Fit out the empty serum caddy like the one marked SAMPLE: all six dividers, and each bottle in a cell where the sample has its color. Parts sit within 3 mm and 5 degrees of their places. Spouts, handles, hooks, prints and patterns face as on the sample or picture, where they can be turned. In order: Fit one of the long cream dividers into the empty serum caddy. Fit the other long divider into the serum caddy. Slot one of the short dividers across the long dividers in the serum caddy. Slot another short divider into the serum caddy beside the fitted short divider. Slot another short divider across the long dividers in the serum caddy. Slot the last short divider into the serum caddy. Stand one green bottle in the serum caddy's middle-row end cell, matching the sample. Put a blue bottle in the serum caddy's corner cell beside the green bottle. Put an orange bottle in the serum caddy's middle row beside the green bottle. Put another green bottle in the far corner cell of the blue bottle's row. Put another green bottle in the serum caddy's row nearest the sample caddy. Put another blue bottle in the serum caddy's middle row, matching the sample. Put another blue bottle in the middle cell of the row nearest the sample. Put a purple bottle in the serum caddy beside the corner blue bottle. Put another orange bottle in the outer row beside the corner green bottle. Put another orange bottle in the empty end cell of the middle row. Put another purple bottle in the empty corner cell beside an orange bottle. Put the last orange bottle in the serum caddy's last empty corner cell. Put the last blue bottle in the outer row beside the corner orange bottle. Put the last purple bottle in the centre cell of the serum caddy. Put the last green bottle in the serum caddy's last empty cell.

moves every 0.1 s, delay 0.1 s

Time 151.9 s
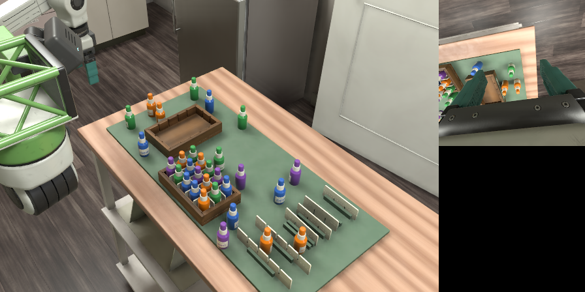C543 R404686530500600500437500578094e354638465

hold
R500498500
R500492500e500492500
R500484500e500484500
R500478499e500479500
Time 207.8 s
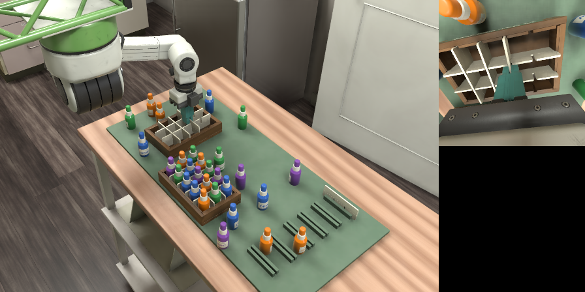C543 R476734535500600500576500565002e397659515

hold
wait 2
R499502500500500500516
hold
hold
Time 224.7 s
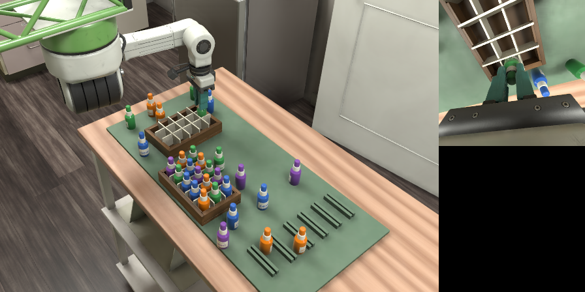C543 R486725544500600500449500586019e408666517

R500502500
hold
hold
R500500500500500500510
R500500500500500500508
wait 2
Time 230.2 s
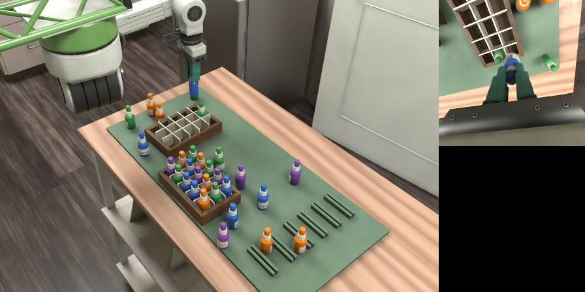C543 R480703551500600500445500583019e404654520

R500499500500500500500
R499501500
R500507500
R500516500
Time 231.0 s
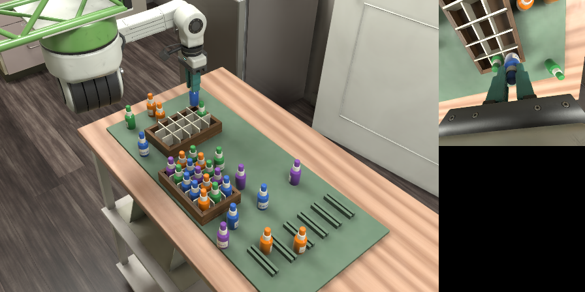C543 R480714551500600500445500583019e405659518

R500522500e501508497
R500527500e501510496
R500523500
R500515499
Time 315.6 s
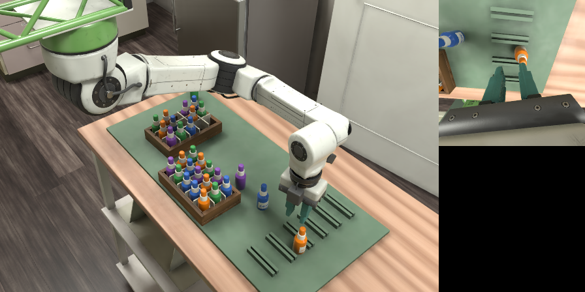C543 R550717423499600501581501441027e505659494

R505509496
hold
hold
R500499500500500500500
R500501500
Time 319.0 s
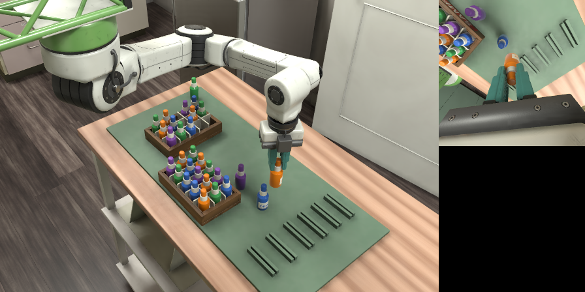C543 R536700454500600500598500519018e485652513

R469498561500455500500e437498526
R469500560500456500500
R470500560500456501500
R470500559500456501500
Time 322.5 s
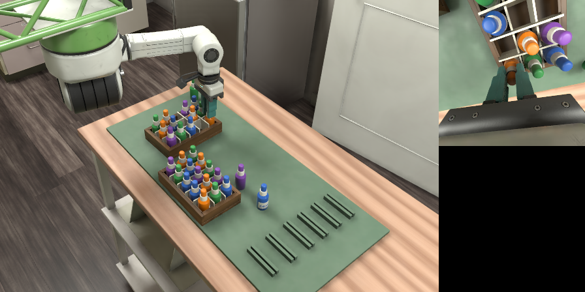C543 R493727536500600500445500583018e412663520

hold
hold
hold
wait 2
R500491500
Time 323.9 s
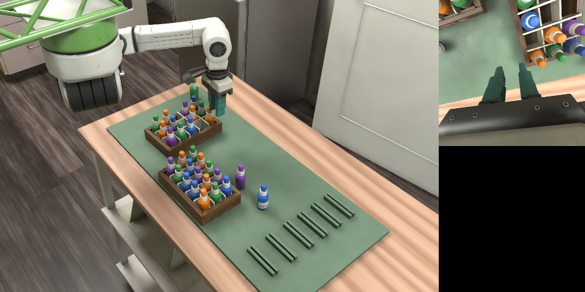C543 R501714520500600500445500584026e419659523

R529500437
R530500437
R529500437500501500500e554510495
R529500437e558507492
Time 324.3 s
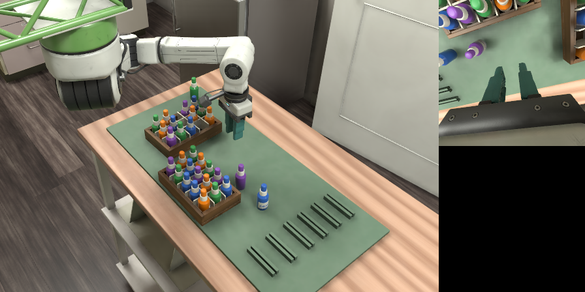C543 R514714493500600500446500584026e437664523

R529501437499501500500e561495492
R528505440e560495487
R525509447e552503482
R517514463
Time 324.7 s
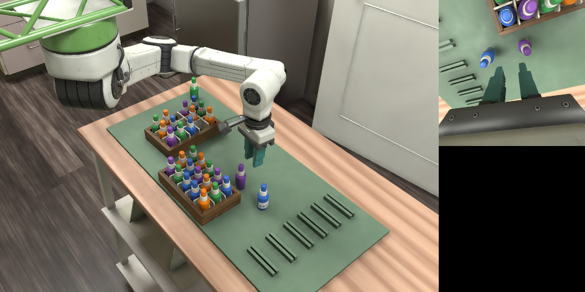C543 R526715467500600500447500585026e463663519

R509514480500501499500
R503509493
hold
hold
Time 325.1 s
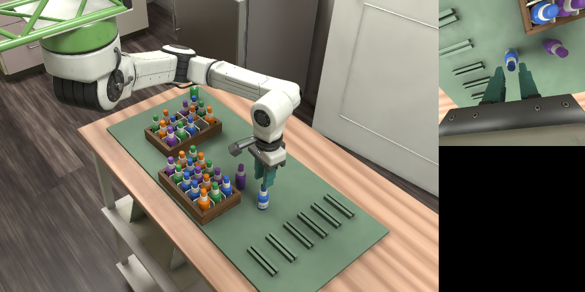C543 R531720456500600500448500585026e473667514

hold
R500509499
R500519499
R500523499
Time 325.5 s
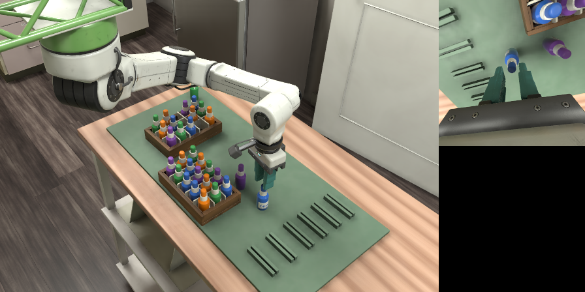C543 R531723456500600500448500585026e472668514

R500521500
R500513500
hold
R500500500
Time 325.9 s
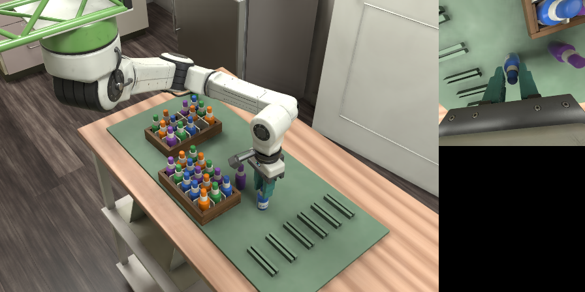C543 R531730456500600500448500585026e471672512

hold
R500500500500500500474
hold
hold
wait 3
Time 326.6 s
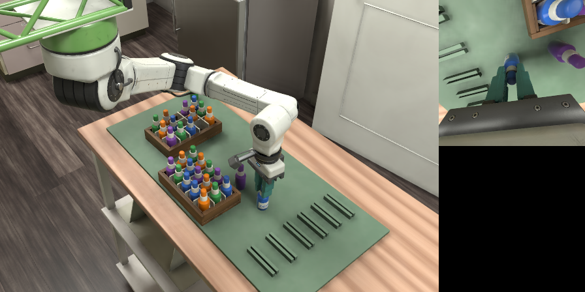C543 R532730456500600500448500585019e471672512

hold
hold
R500492500
R499483501500502500500
R497472504500506500500e503482508
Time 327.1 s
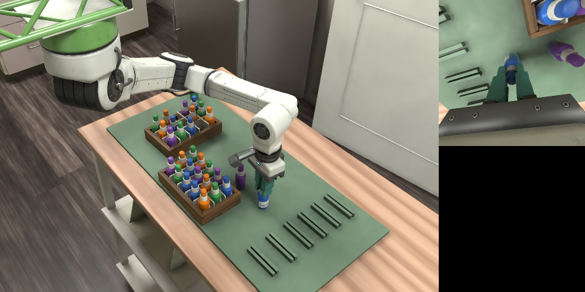C543 R532728456500600500448500585018e471672512

R495466508500511500500e501476512
R492464514500517500500
R488466519500523501500
R485470524500530501500
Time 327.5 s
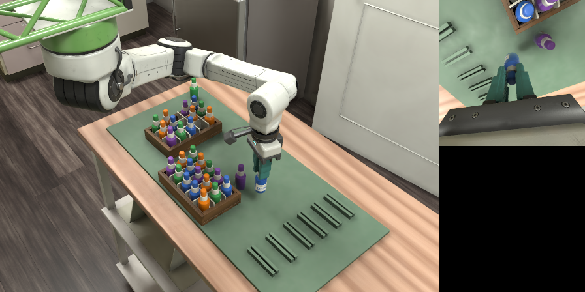C543 R529714460501600500466500594018e470663517

R483475528500536500500
R482479530500539500500
R481482532500540500500e467473515
R480485533500541500500
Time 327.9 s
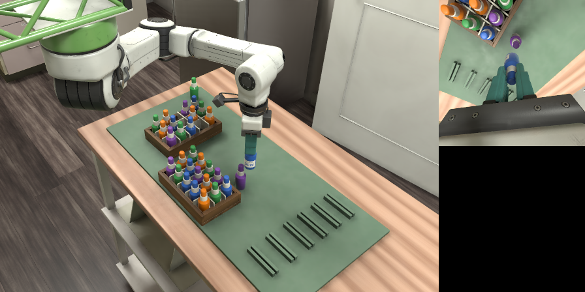C543 R521704472500600500518500598018e460652524

R479488534500541500500
R479492534500541500500
R479494535500541500500
R479496535501541500500e462485503
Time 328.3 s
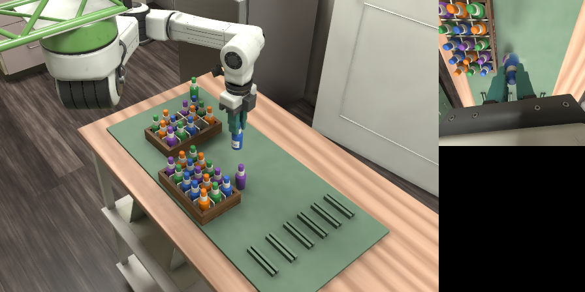C543 R512700487500600499570500571018e443644529

R479499535501541500500e463492500
R478500535500541500500e464497497
R478500535500541500500e465502495
R478499536500541500500e466499495
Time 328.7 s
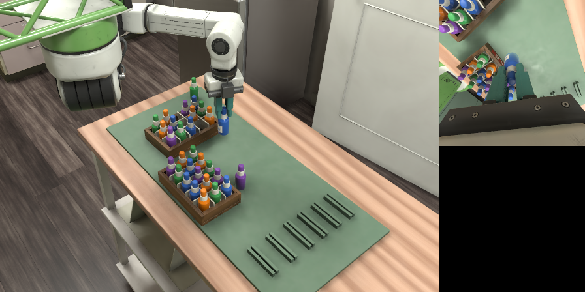C543 R503699502500600500598500519018e427640529

R479499535500541500500e468501494
R479499535501538500500e471501493
R479500535501534500500e474505492
R478503535500528500500e477504492
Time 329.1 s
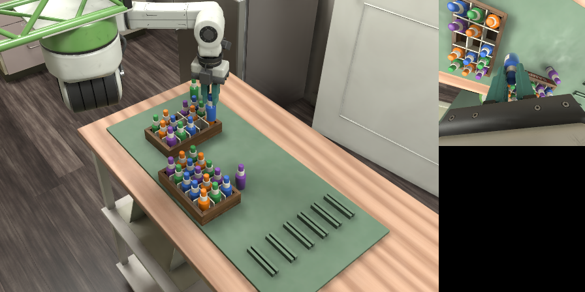C543 R494699517500600500593500463018e413641526

R480506533500522500500
R485508525500515500500
R491509515501510500500
R496507507
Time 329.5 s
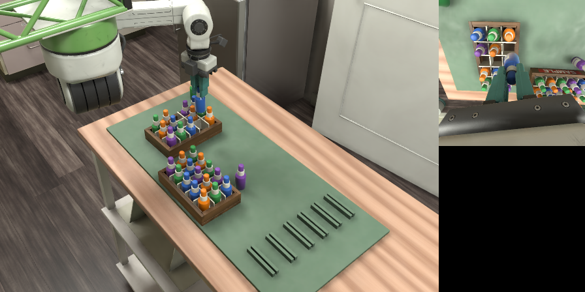C543 R486702529500600500579500439018e405642523

hold
hold
hold
R500507500
R501516501
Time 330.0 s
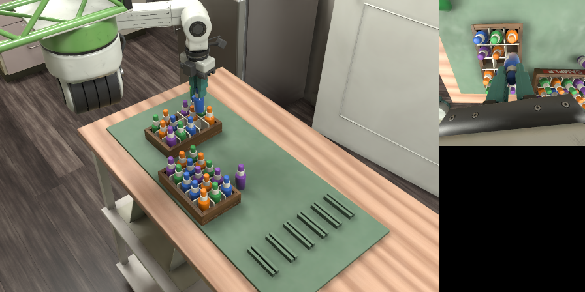C543 R486703530500600501577500437018e404643522

R501525501
R500529500
R500525499
R500520500500500500500
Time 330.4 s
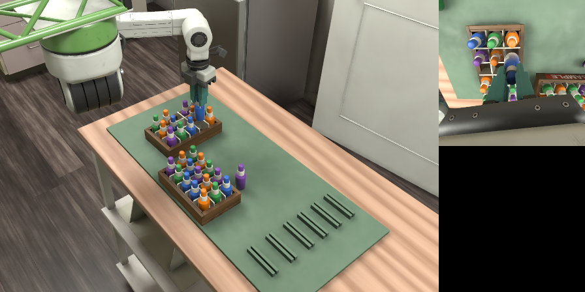C543 R486713531500600500577500436018e404648521

R500522500
R500526500
R500523500
R500515500
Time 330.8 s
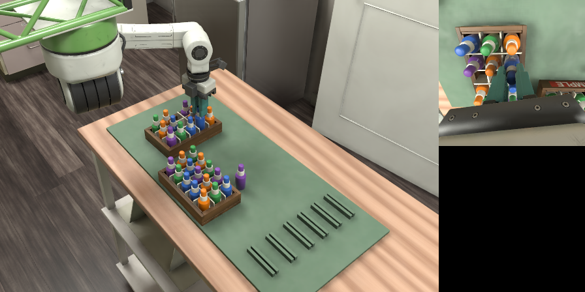C543 R486723531500600500577500436018e405654520

R500508499
hold
hold
R500500500500500500510
R500500500500500500508
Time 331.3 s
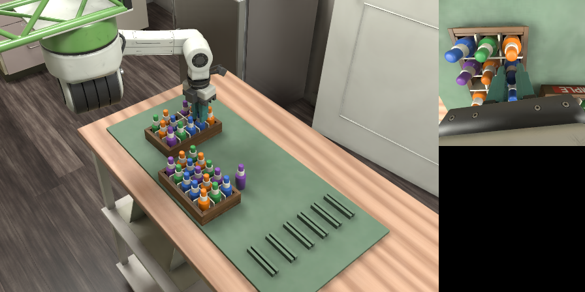C543 R486727531500600500577500436018e405656519

hold
hold
hold
hold
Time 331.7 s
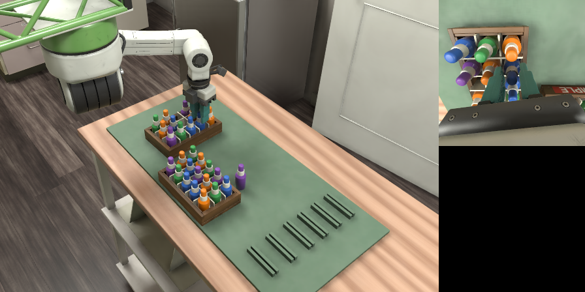C543 R486727531500600500577500436027e405656519

hold
hold
R499492500
R500484500
R501476499e500483505
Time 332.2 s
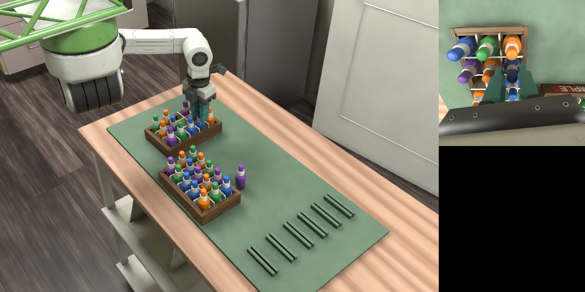C543 R486725531500600500577500437026e405656519

R503473494e502484505
R509476482e507490505
R517484467e516497506
R525492455e526502508
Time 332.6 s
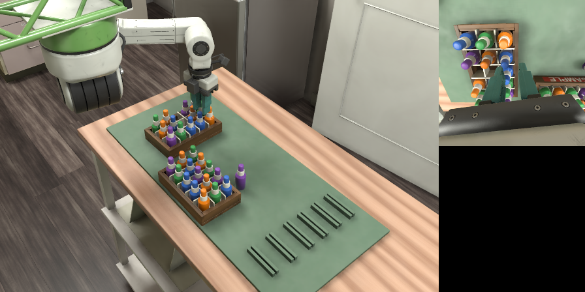C543 R489715525500600500577500436026e406650521

R528498448
R530500444
R530500444
R530500444
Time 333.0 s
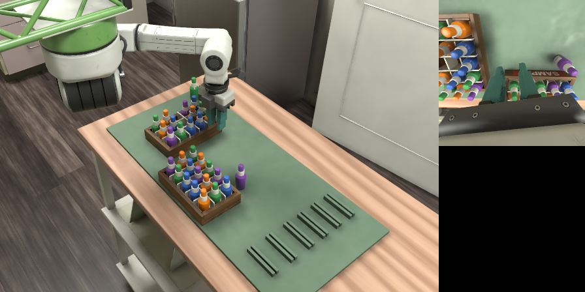C543 R501714503500600501577500436026e419653525

R529501445
R528506449
R524511456499499500500
R516514470
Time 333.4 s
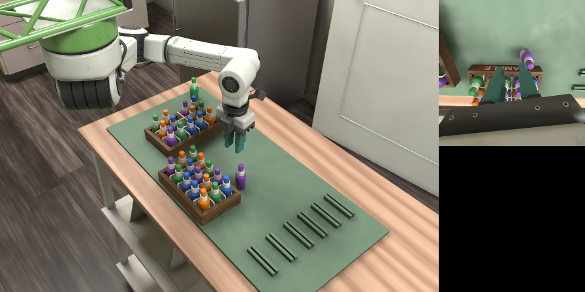C543 R513716481500600500577500437026e441659525

R508513484500500500500
R503508494
hold
hold
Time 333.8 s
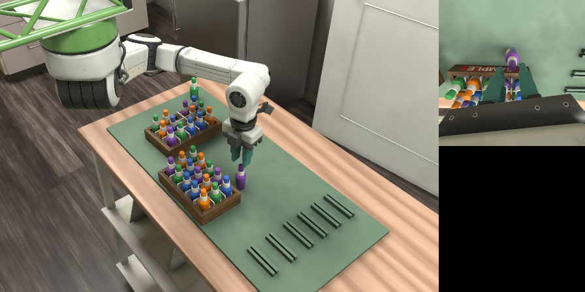C543 R517720475500600500578500437026e449663522

hold
R500509501
R501519501
R501523501
R501521500
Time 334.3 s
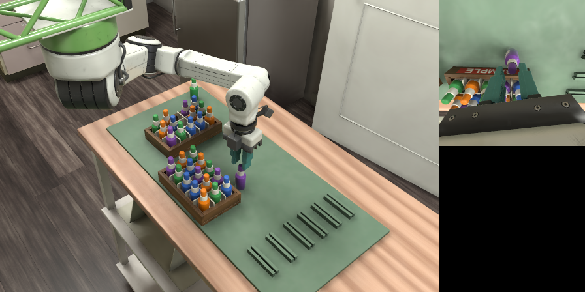C543 R517724475500600500578500437026e449665522

R500513500
hold
hold
R500500500
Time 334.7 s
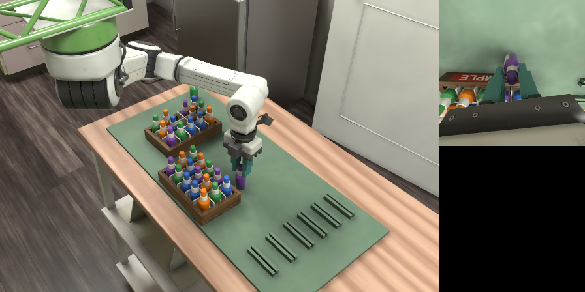C543 R517730475500600500578500437026e448668520

R500500500500500500474
hold
hold
hold
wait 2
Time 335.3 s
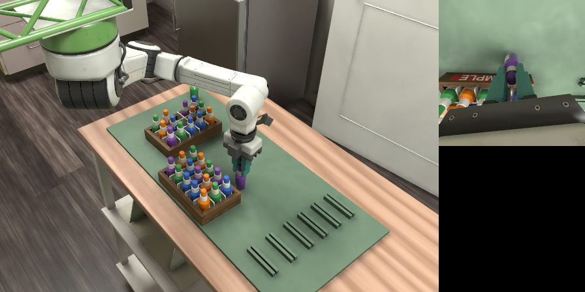C543 R517730475500600500578500437019e448668520

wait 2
R500491500e502493503
R499480501
R495465505
R490453512
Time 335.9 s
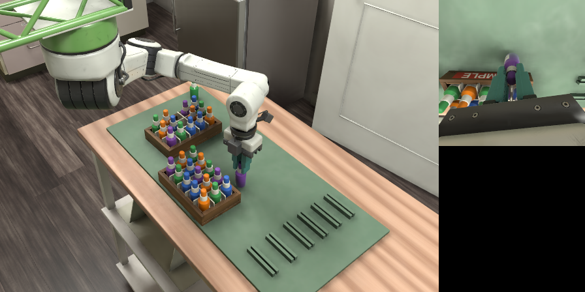C543 R517726476500600500578500437018e449665522

R482449524
R474453534
R467463542
R463473547
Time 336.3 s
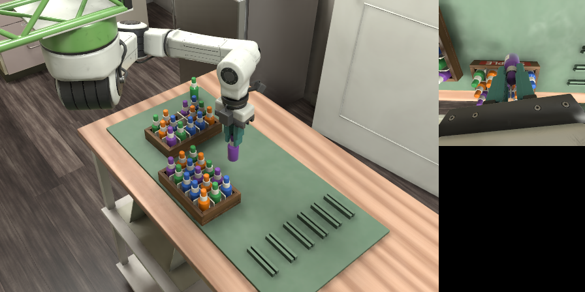C543 R510707485500600500578500437018e439654526

R460484551
R459492553500501500500e439486490
R459497553e443489486
R459500553e450491484
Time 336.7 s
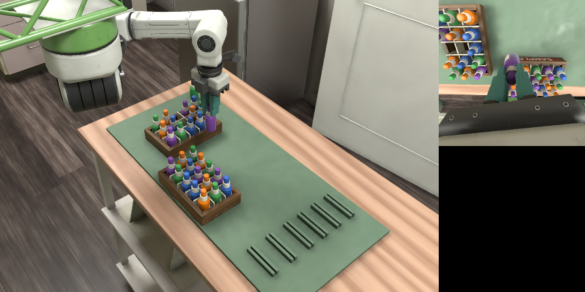C543 R493699506500600500577500436018e413647525

R461503550
R464506545
R475509532
R486511518
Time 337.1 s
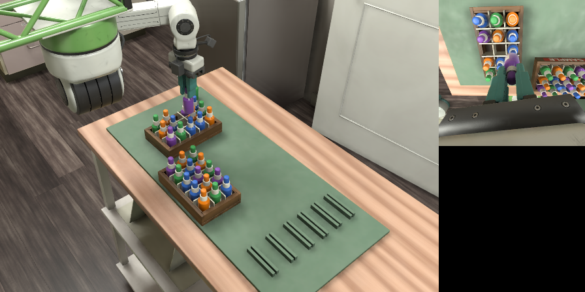C543 R476700527501600500577499436018e394644518

R495508507
hold
hold
hold
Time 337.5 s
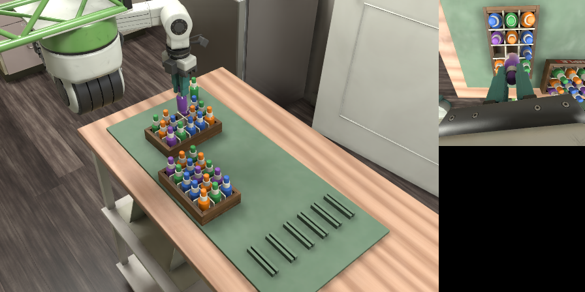C543 R473703532500600500577500436018e391646516

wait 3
R501499499
hold
hold
R500500500
R500501500
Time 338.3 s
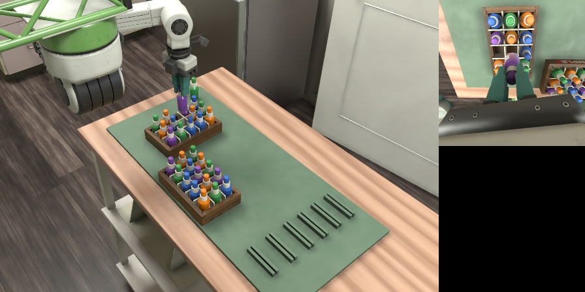C543 R473703532500600500577500436018e392646516

R500508500
R499516500
R499524500
R500529500
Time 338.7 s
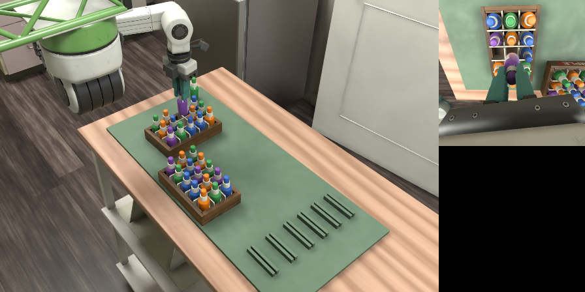C543 R473708532500600500577500436018e392648515

R500526500
R500520500
R500522499
R500526500e503509498
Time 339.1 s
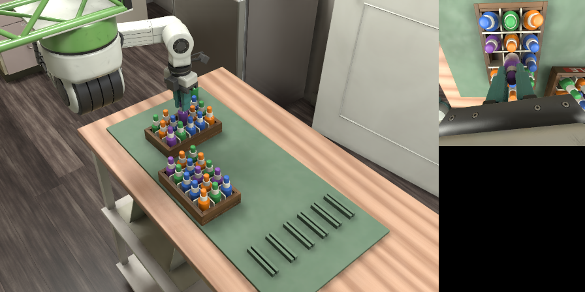C543 R473718532500600500577500436018e392654514

R500523500e502508498
R500516500
R499508499
hold
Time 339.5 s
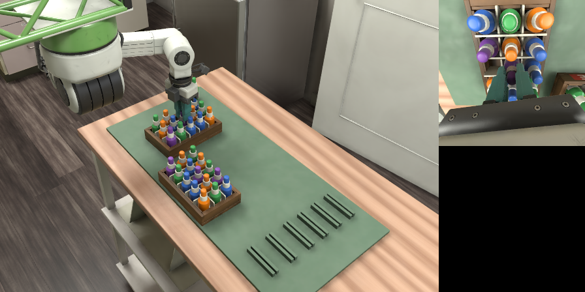C543 R473727532500600500577500436018e393658513

R500500500
hold
R500500500500500500510
R500500500500500500508
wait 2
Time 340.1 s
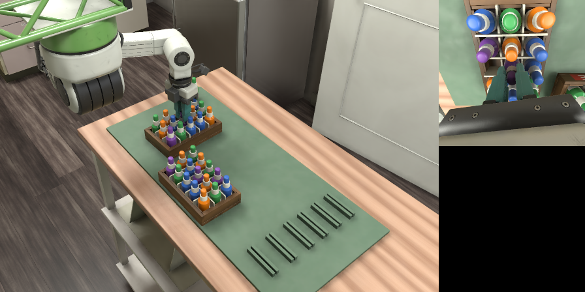C543 R473727532500600500577500436018e393658513

hold
hold
hold
hold
R500492500
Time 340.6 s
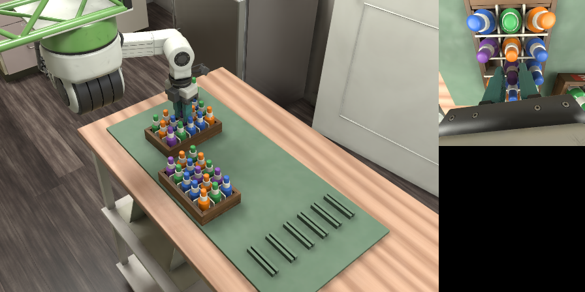C543 R473727532500600500577500436026e393658513

R500483500
R500475502
R501473506500497500500
R503477521500491500500
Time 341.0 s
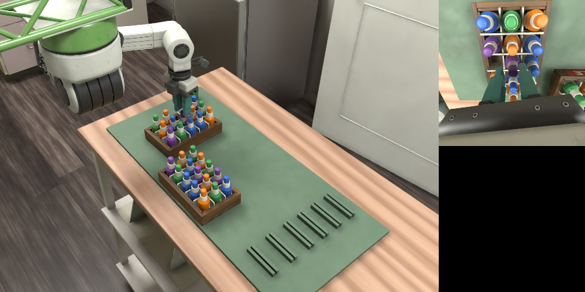C543 R473720532500600500577500437026e392655514

R504485537500484500500
R506493552500477500500
R507498560500473500500
R508500563500471500500
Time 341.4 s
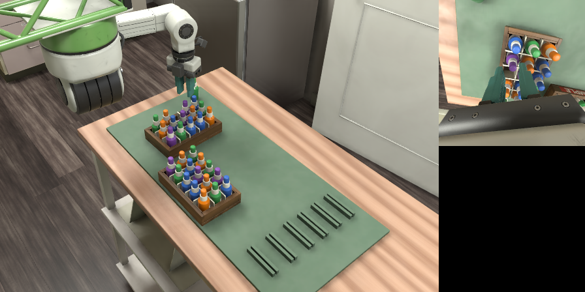C543 R475714550500600500591500459026e397652517

R508501563500471500500
R507506559501471500500e537495514
R506511551501473501500
R504514535501479501500
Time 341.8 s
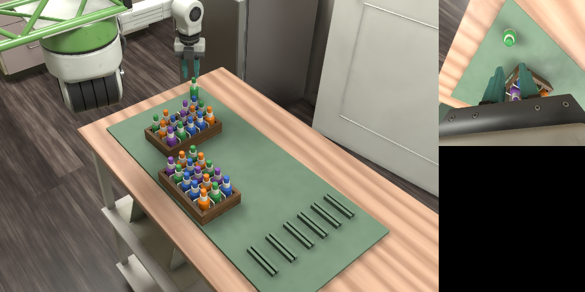C543 R478716575500600499600500500026e412651523

R502515518501486500500
R500510507
R500503502501498500500
hold
